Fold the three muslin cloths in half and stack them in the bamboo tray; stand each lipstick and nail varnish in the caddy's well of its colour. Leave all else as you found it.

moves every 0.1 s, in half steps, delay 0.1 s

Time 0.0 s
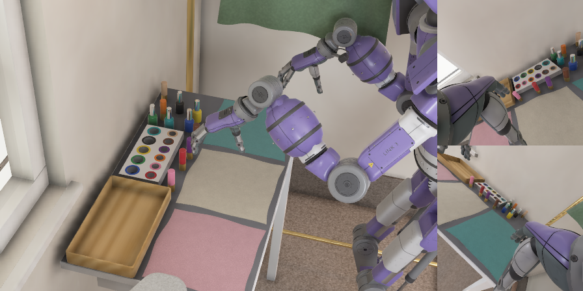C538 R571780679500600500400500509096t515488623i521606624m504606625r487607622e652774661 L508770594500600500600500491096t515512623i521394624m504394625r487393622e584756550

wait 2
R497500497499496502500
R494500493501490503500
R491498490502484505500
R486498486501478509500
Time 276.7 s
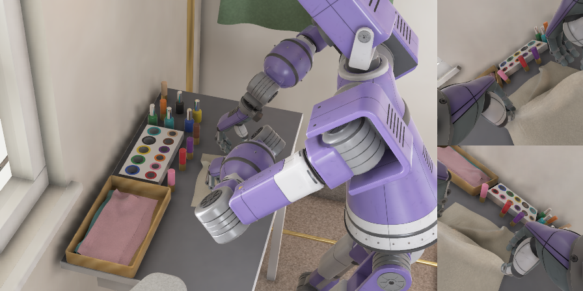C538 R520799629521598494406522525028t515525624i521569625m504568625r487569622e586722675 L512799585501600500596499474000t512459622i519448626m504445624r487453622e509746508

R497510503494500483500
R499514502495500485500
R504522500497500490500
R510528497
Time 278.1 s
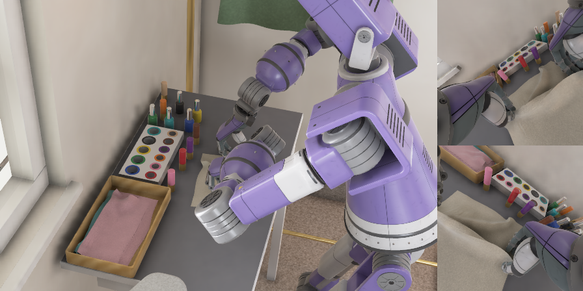C538 R523807628533594491409535524021t515529625i521565625m504566626r487565622e582724674 L512799585501600500596499474000t512459622i519448626m504445624r487453622e509746508

Rt500504500i500495500m500494500r500494500
Rt500504500i500495500m500495500r500494499
Rt500505500i500494500m500494500r500494499
Rt500505500i500494500m500494500r500494500
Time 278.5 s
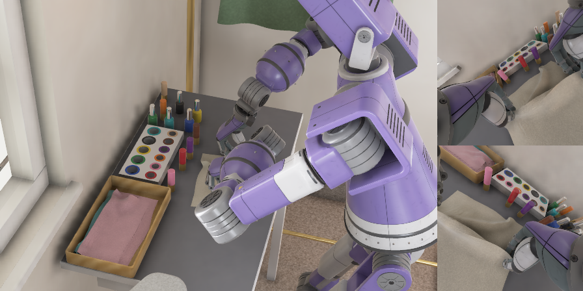C538 R523807628533594491409535524011t515534625i521560626m504560626r487559622e582724674 L512799585501600500596499474000t512459622i519448626m504445624r487453622e509746508

Rt500505500i500494500m500494500r500495500
Rt500505500i500494500m500494500r500495500
Rt500506500i500493499m500494499r500494500
Rt500508499i500492498m500494499
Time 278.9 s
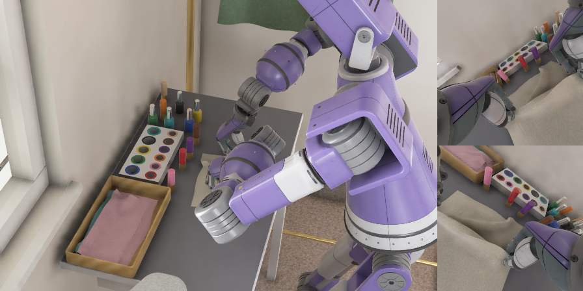C538 R523807628533594491409535524001t515538625i521554626m504553626r487551622e582724674 L512799585501600500596499474000t512459622i519448626m504445624r487453622e509746508

Rt500509497i500493498m500496498
Rt501517494i499490496m500494496
Rt502524491i498486494m501492495
hold
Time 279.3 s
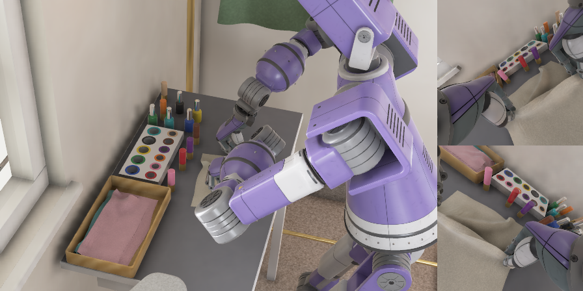C538 R523807628533594491409535524000t515537626i522552626m504552627r487547622e582724674 L512799585501600500596499474000t512459622i519448626m504445624r487453622e509746508

Ri498486495m501491496
hold
hold
hold
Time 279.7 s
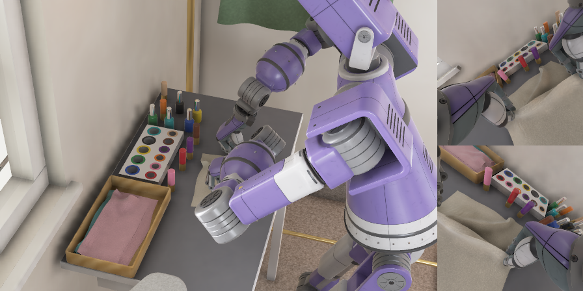C538 R523807628533594490409535524000t515538626i520552626m504552627r487547622e582724674 L512799585501600500596499474000t512459622i519448626m504445624r487453622e509746508

Rt502524491
hold
hold
hold
hold
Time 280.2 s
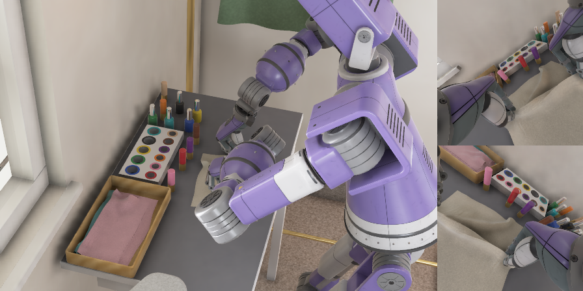C538 R523807628533594491409535524000t515538626i520552626m504552627r487547622e582724674 L512799585501600500596499474000t512459622i519448626m504445624r487453622e509746508

hold
R500498500501500503500
R501494498502500505500
R501490498503500508500
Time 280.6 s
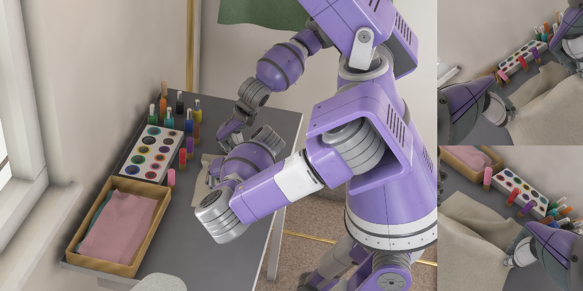C538 R523807628533594491409535524000t515538626i520552626m504552627r487547622e582724674 L512799585501600500596499474000t512459622i519448626m504445624r487453622e509746508

R501488498503500510500 L500498500
R503484499504500512500 L500494500499498502500
R503480499503500514500 L499492502
R503478499503500514500 L499490502
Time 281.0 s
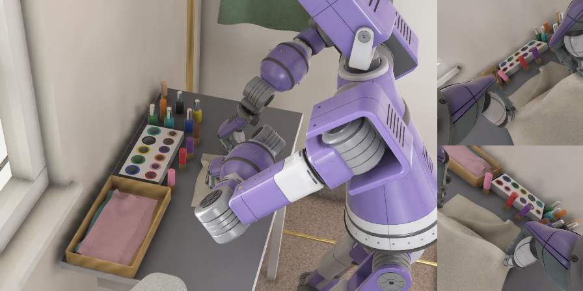C538 R523804628526596493407527525000t515538626i520552626m504552627r487547622e584723674 L512798585500600500597500474000t512459622i519448626m504445624r487453622e509746508

R501476498503500514500 L500490500
R501474498506502513500 L500488500
R501470498506502513500 L500486500
R501468496504500512500 L497480501
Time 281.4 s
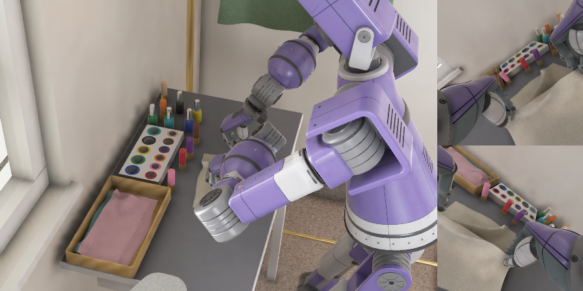C538 R523800628518598495405518525000t515538626i520552626m504552627r487547622e588721675 L512797585500600500597500475000t512459622i519448626m504445624r487453622e508745508

R501464498502500511500 L496474500
R498460499502500511500 L493466502
R494458500502500511500 L493462502
R493458502504500512500 L491458501e486480503
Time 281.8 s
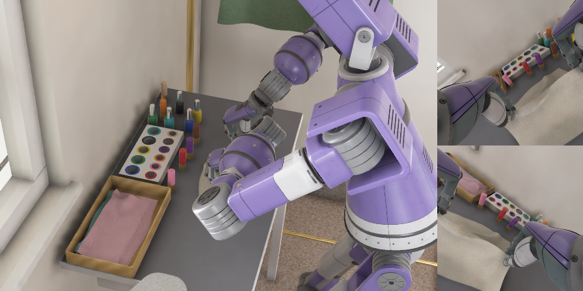C538 R522792628508600498404508526000t515538626i520551626m504552627r487547622e591719676 L511791585500600500597500475000t512459622i519448626m504445624r487453622e507744509

R491458501504500512500 L489458500e484478503
R488460498 L486460497e485480499
R484464492 L483464494e488482493
R480464486 L479464488e486480486
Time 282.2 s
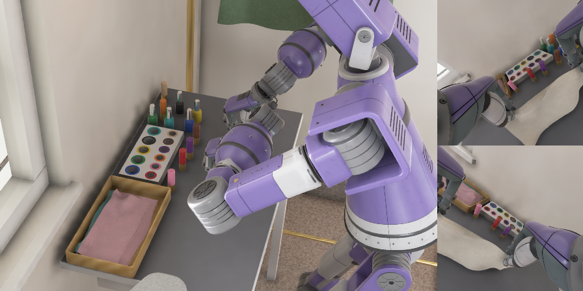C538 R520783628500600500404500526000t515538626i520551626m504552627r487547622e592716677 L509782585500600500597500475000t512459622i519448626m504445624r487453622e504740509

R475466482 L475466482
R474472477 L476472478
R477480476 L477480476
R480488473 L478488474
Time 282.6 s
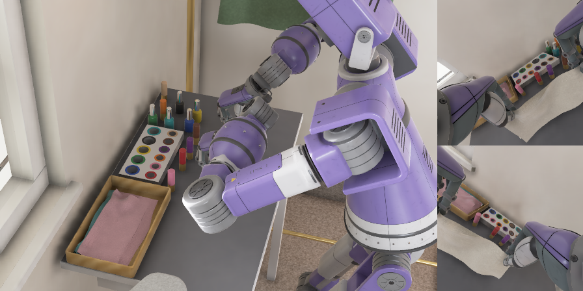C538 R515776624500600500404500526000t515538626i520551626m504552627r487547622e587717677 L504776582500600500597500475000t512459622i519448626m504445624r487453622e502736505

R480494473e463514490 L481494471
R482498469e461514490 L483498470
R482498468 L484498468
R483500466 L483498466
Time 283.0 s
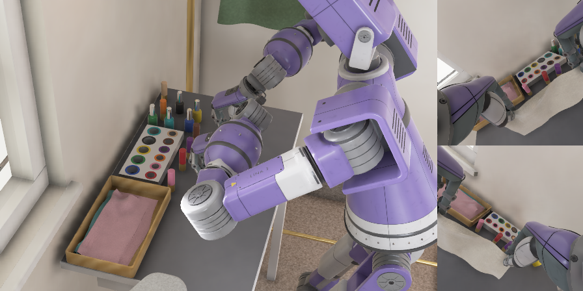C538 R511775619500600500404500526000t515538626i520551626m504552627r487547622e579720674 L500774576500600500597500475000t512459622i519448626m504445624r487453622e501734498

R484498464 L482498463
R484498462 L483498461
R483498459 L483498459e503484452
R481498459 L483498459e503480452
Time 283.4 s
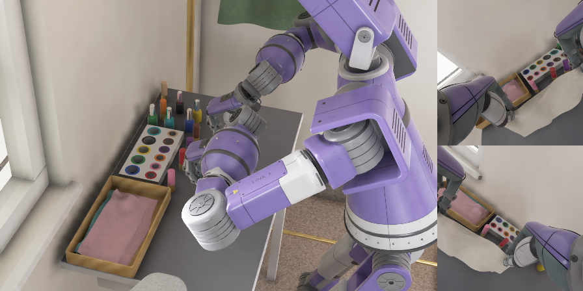C538 R508774611501600500404501526000t515538626i520551626m504552627r487547622e571725670 L497774569500600500597500474000t512459622i519448626m504445624r487453622e502732489

R483498459 L483500459
R483498459 L483500459
R484500458 L483500459
R483500459 L483500459
